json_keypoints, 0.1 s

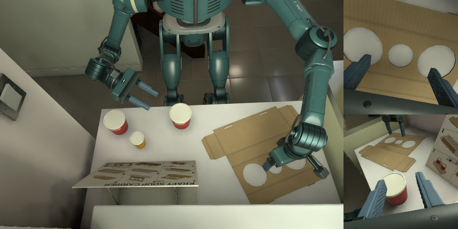R 435 -163 176, 38 84 -38, 91 -42 -1, 49. L 621 266 59, 1 0 -100, 35 -94 0, 95. Base. Camera 835 -27 802, -48 -9 -88, -2 100 -9
{"right": {"points": [389.2, -264.0, 221.1, 403.9, -148.4, 176.2, 466.7, -177.4, 175.3]}, "left": {"points": [619.1, 265.9, 178.8, 640.9, 212.2, 59.1, 600.2, 319.7, 58.6]}, "base": [0.0, 0.0, 0.000]}

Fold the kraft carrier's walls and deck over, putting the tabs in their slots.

{"right": {"points": [415.0, -221.7, 209.2, 415.6, -108.2, 157.1, 481.4, -129.4, 157.6]}, "left": {"points": [619.1, 266.1, 178.9, 640.9, 212.2, 59.2, 600.2, 319.8, 58.7]}, "base": [0.0, 0.1, 0.000]}
